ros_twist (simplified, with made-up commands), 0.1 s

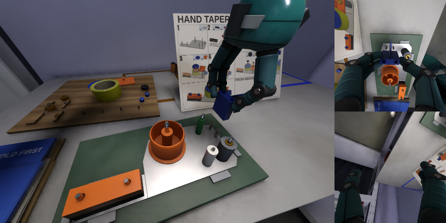R 344 -250 275, 32 -12 -94, 35 94 0, 126, tips 0 -75 146, 12 74 147, -12 74 147. L 405 22 135, 0 0 -100, -73 -69 0, 34, tips 0 26 145, 12 -25 146, -12 -25 146. Base. Head 28 40. Camera 183 40 254, 68 36 -64, 47 -88 0

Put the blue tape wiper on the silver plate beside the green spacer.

right_twist: {linear: {x: 0.000, y: 0.000, z: 0.000}, angular: {x: 0.00, y: 0.00, z: 0.00}}
right_gripper: {position: 0.126}
right_thumb: {thumb_x: 0.000, thumb_y: 0.000, thumb_z: 0.000}
right_index: {index_x: 0.000, index_y: 0.000, index_z: 0.000}
right_middle: {middle_x: 0.000, middle_y: 0.000, middle_z: 0.000}
left_twist: {linear: {x: -0.002, y: 0.003, z: -0.066}, angular: {x: 0.00, y: 0.00, z: 0.00}}
left_gripper: {position: 0.019}
left_thumb: {thumb_x: 0.000, thumb_y: 0.000, thumb_z: 0.000}
left_index: {index_x: 0.000, index_y: 0.000, index_z: 0.000}
left_middle: {middle_x: 0.000, middle_y: 0.000, middle_z: 0.000}
cmd_vel: {linear: {x: 0.000, y: 0.000}, angular: {z: 0.00}}
head: {pan: 0.00, tilt: 0.00}
